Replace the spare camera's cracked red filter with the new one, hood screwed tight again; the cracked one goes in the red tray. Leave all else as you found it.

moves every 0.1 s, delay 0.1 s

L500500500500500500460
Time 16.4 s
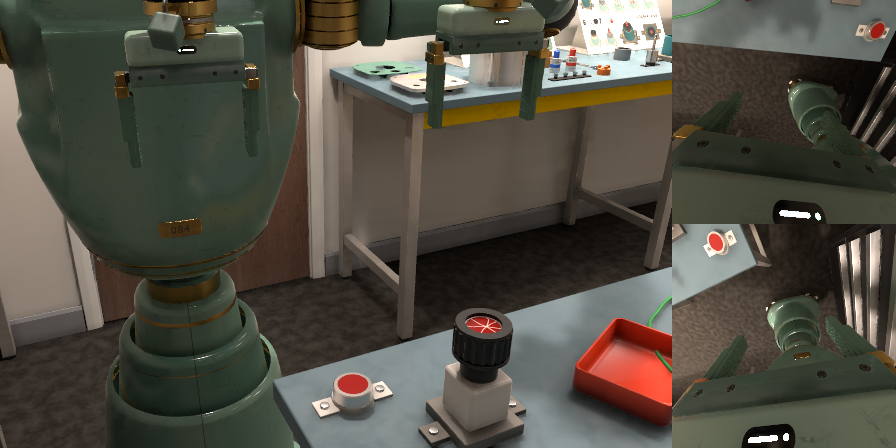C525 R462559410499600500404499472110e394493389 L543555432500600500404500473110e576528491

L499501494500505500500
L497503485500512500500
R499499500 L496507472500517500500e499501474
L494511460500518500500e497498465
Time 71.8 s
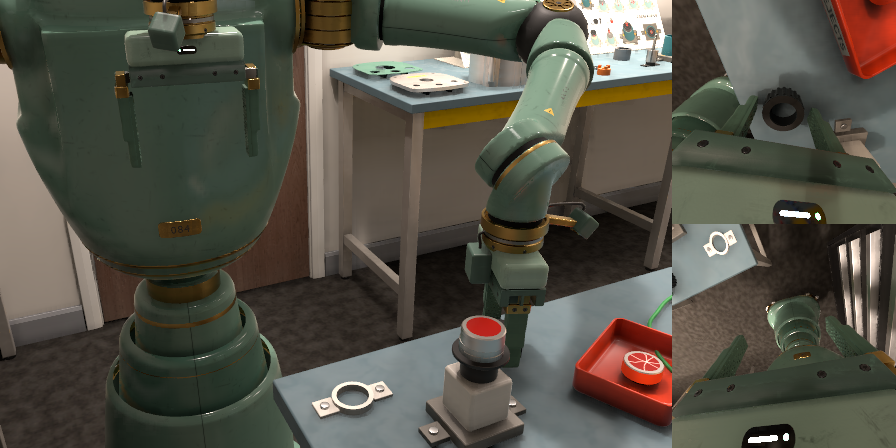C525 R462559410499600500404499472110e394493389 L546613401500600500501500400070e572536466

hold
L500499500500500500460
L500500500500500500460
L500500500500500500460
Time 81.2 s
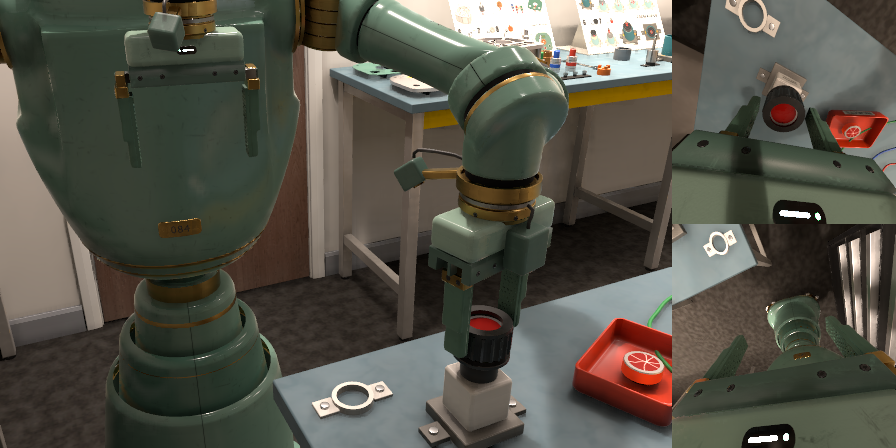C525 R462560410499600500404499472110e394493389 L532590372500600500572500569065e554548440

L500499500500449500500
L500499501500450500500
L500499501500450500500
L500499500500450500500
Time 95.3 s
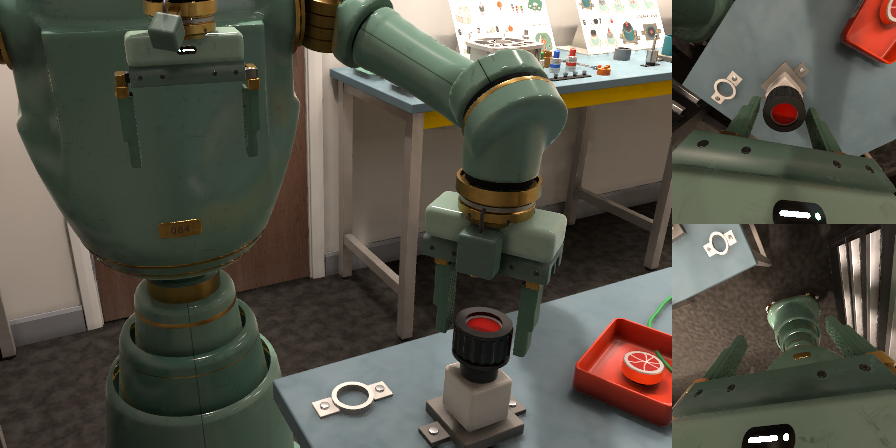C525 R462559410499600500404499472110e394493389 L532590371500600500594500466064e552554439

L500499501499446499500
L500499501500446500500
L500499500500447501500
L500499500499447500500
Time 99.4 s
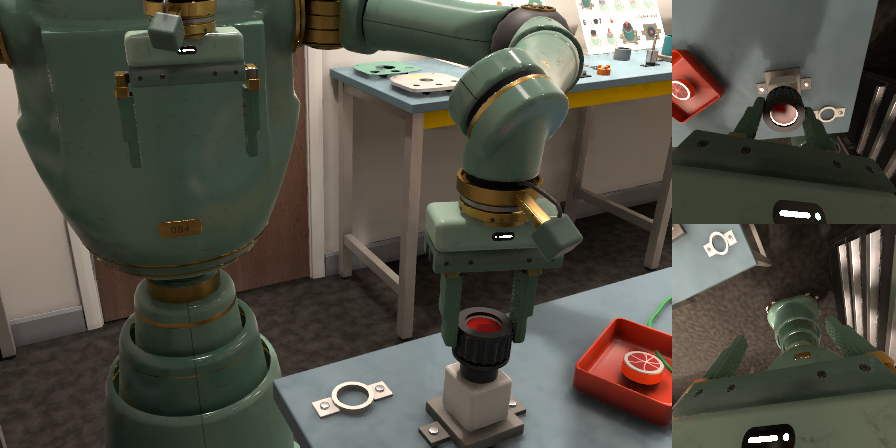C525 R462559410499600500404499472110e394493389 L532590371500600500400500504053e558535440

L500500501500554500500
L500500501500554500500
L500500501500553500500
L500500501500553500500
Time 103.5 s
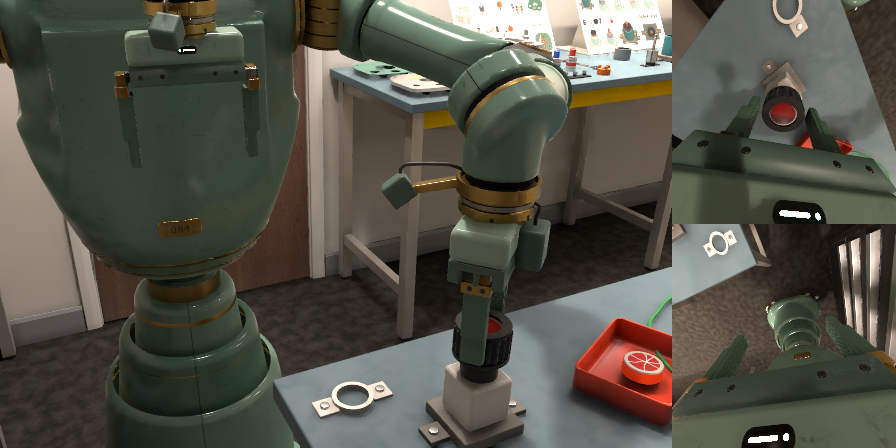C525 R462559410499600500404499472110e394493389 L532591372500600500536500593064e556546441

L499500500500450500500
L500499501500454500500
L500499501500472500500
L500499501500491500500
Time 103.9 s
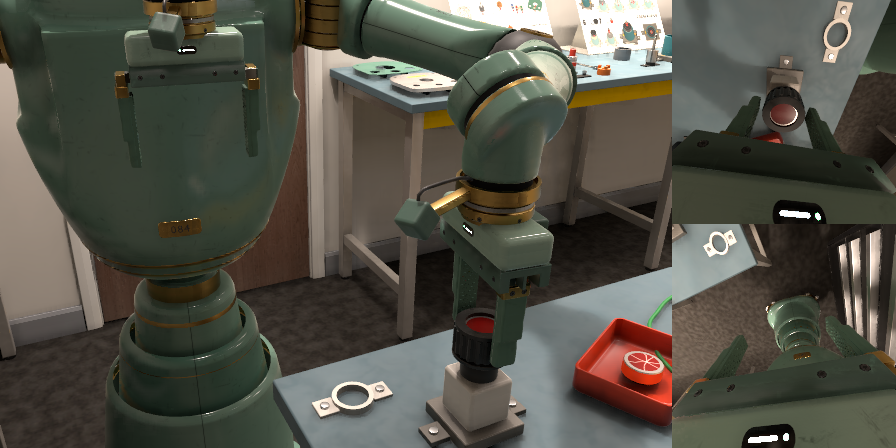C525 R462559410499600500404499472110e394493389 L532591372500600500468500595064e557542440

hold
L500499500500501500460
L500499500500501500460
L499500501500500500460
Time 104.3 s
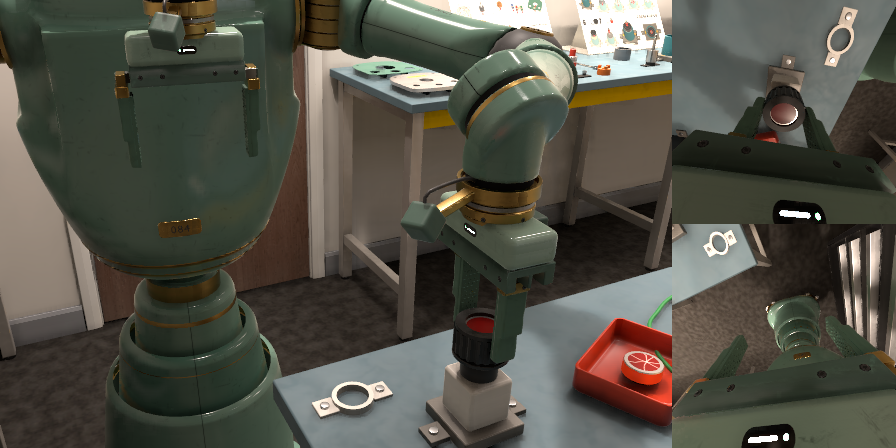C525 R462559410499600500404499472110e394493389 L532591372500600500465500594053e557541440

L499500501500500500490
L499500501500504500490
L499500501500521500490
L499500501500539500500
L499500501500547500500
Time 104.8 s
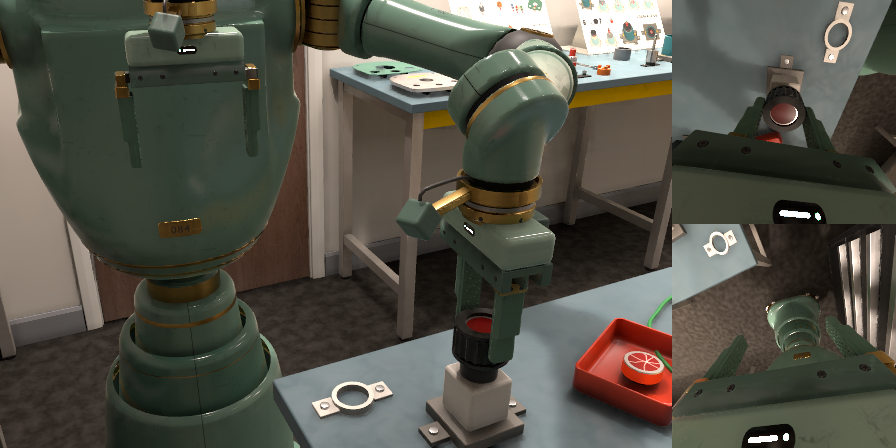C525 R462560410499600500404499472110e394493389 L532591372500600500478500598053e557542440

L499500501500549500500
L499500501500549500500
L499500501501549500500
L499500501501549500500
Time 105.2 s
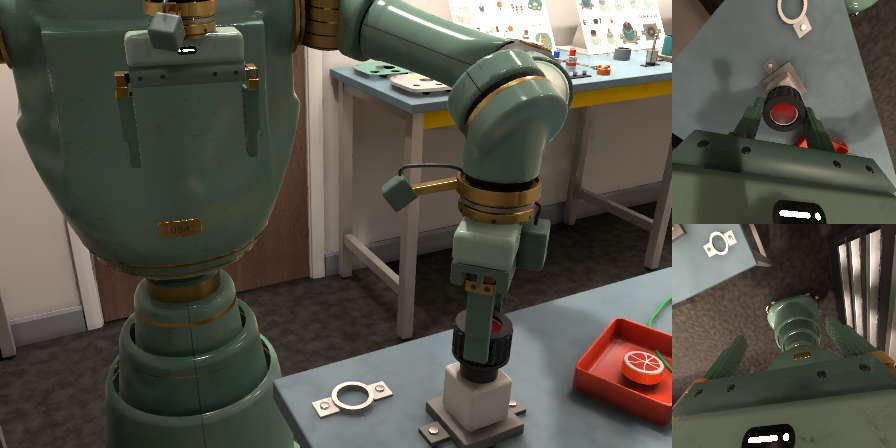C525 R462560410499600500404499472110e394493389 L532591371500600499548500587053e556545440

L499500501501549500500e495512499
L499500501501549500500
L499500501501549500500
L499500501501549500500
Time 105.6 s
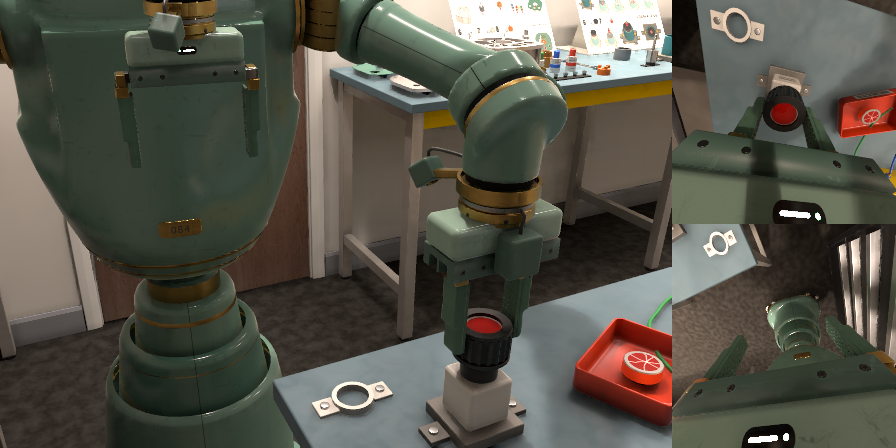C525 R462560410499600500404499472110e394493389 L532591371500600499595500531053e554550440

L499500501501545500500
L499499501500529500500
hold
hold
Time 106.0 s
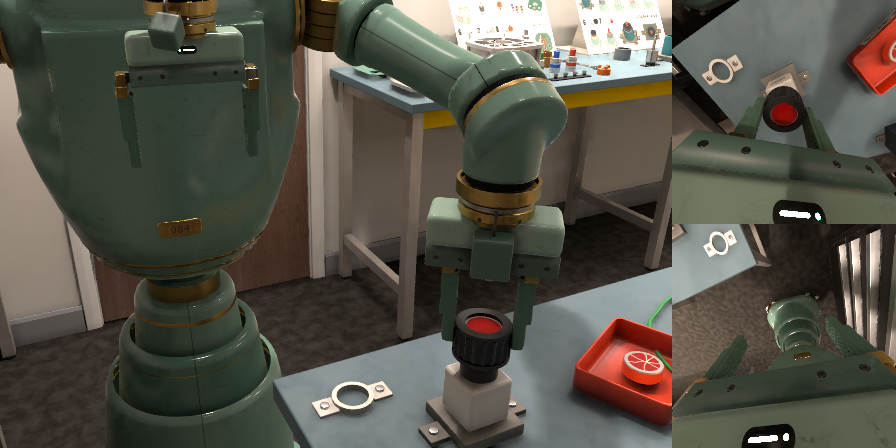C525 R462559410499600500404499472110e394493389 L532591372500600500596500473052e552553440

hold
L499499500500504500525
hold
hold
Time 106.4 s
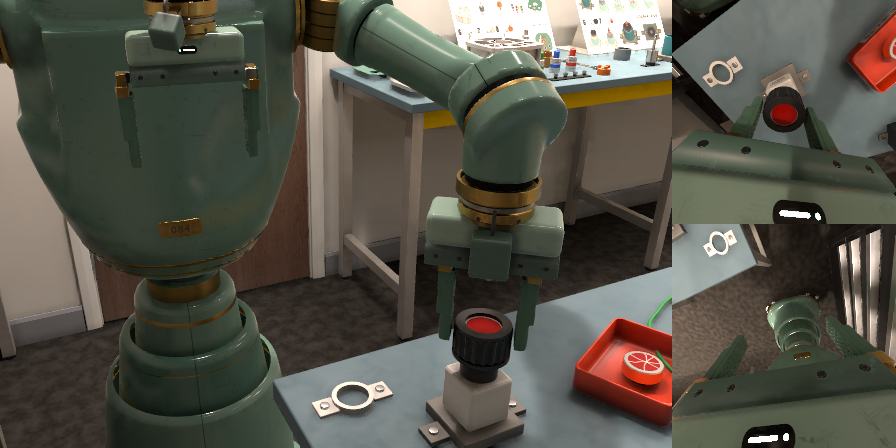C525 R462559410499600500404499472110e394493389 L532591372500600500596500471073e552553440

hold
L500495501
L500485501
L500474501
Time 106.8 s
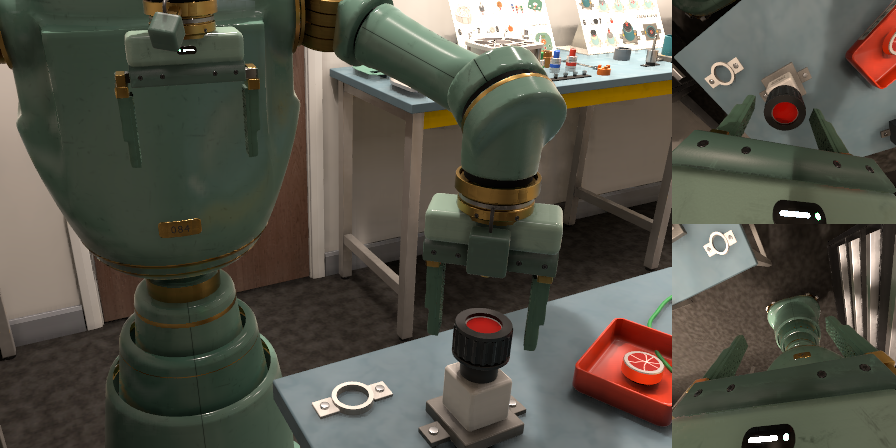C525 R462560410499600500404499472110e394493389 L532589372500600500595500469077e552553439

L500465501
L500459500
L500456500500499500500
L500460501e503466497
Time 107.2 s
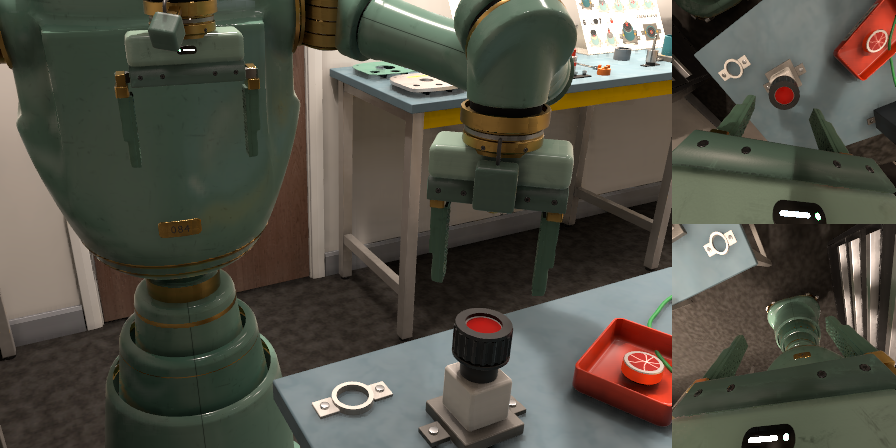C525 R462559410499600500404499472110e394493389 L532573371500600500595500469077e554542438

L499470501e502473499
L499482500
L500492500
hold
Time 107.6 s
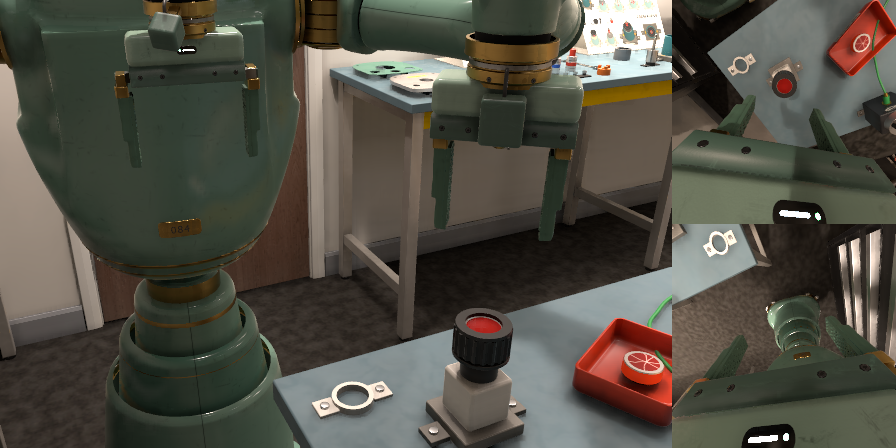C525 R462560410499600500404499472110e394493389 L532562372500600500595500470077e555531437

hold
hold
hold
hold
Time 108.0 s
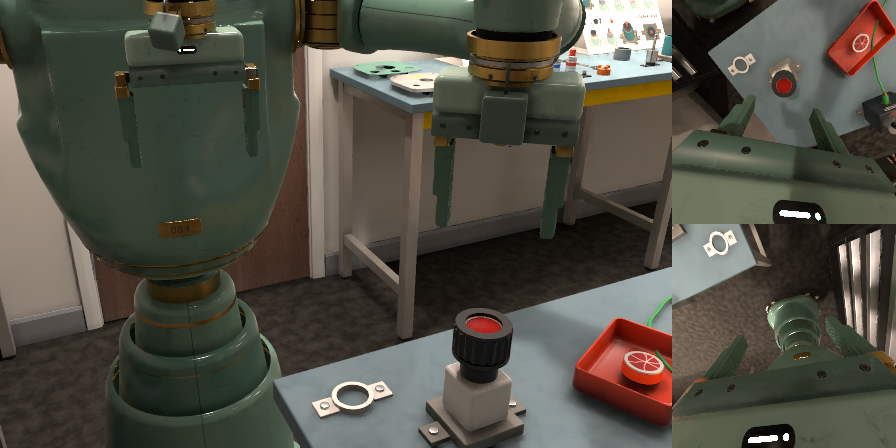C525 R462559410499600500404499472110e394493389 L532562372500600500595500470077e555531437

hold
hold
hold
hold
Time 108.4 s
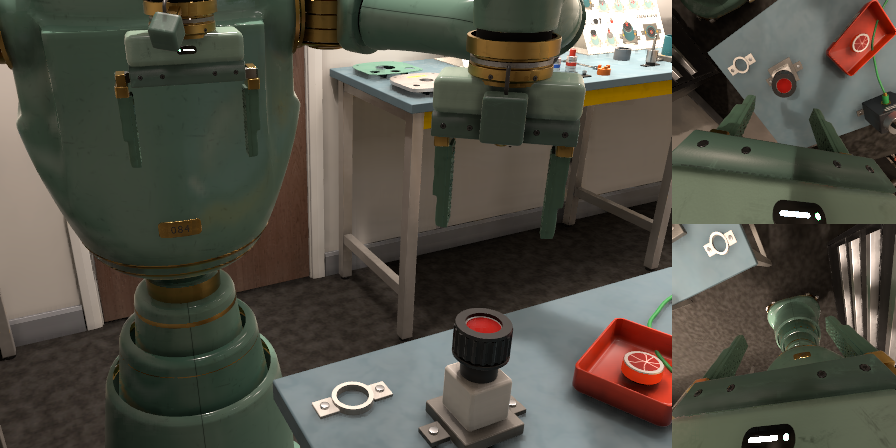C525 R462559410499600500404499472110e394493389 L532562372500600500595500470077e555531437

done
